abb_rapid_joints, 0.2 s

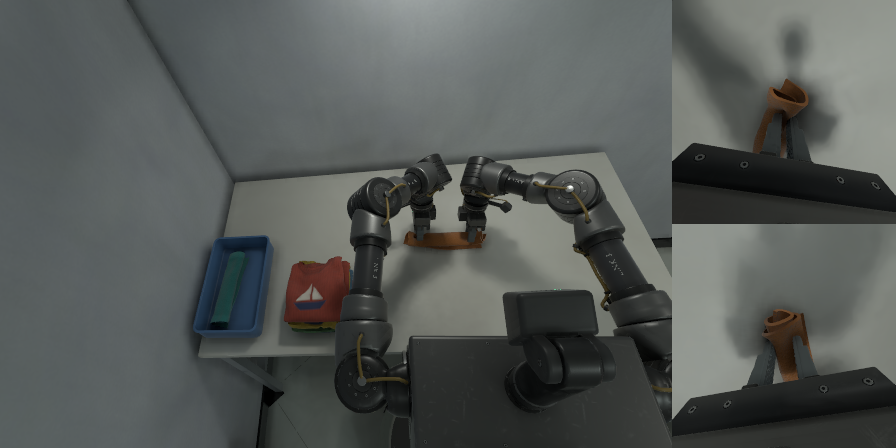R joints 99 -6 -124 59 -69 36 65, 572 -52 22, -20 0 -98, -98 0 20, 25. L joints 100 0 -125 61 -71 37 60, 573 107 29, -25 1 -97, 97 0 -25, 9. Torso joints 634. Base. Camera -62 203 1074, 55 14 -83, 5 -99 -14
T_ROB_R: MoveAbsJ [98.5,-5.6,-124.0,58.7,-68.8,35.7,64.7], vmax, fine, tool0;
T_ROB_R: g_MoveTo 25.2;
T_ROB_L: MoveAbsJ [99.5,0.2,-125.0,61.4,-70.8,37.0,60.3], vmax, fine, tool0;
T_ROB_L: g_MoveTo 8.7;
Set_torso [633.6];
Set_base [0.0,0.0,0.0];

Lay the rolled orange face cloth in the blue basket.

T_ROB_R: MoveAbsJ [98.0,-6.4,-124.9,57.4,-69.3,37.1,64.0], vmax, fine, tool0;
T_ROB_R: g_MoveTo 19.2;
T_ROB_L: MoveAbsJ [99.4,0.1,-125.2,61.1,-70.8,37.2,60.1], vmax, fine, tool0;
T_ROB_L: g_MoveTo 4.5;
